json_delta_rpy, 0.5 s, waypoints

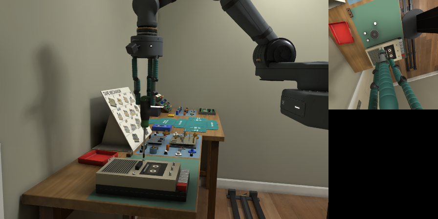R 581 -8 263, -1 -5 -100, -90 -43 3, 39. Base. Camera 399 845 350, 14 -98 -13, -99 -15 3

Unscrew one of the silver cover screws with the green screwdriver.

{"arm": {"position": {"x": 2.3, "y": -0.3, "z": -8.2}, "rotation": {"roll": -0.1, "pitch": 0.0, "yaw": 6.9}, "grip": 0.11}, "base": {"forward": 0.0, "left": -0.2, "turn_left": 0.0}}
